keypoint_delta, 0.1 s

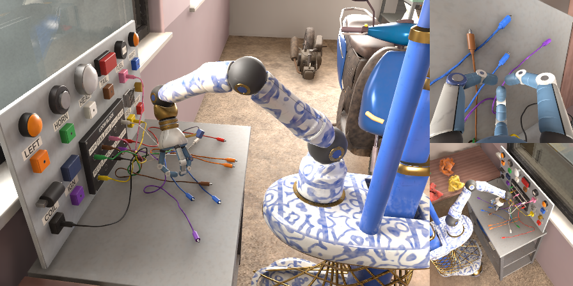R -102 683 947, 22 85 -47, -60 -26 -76, 15, tips 0 -16 132, 13 7 132, -14 8 132. Base. Camera 742, 0 51 86, 100 -1 0

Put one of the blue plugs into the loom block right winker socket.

R499516497504502505499499498t500499501i500499500m500500500 B500500500
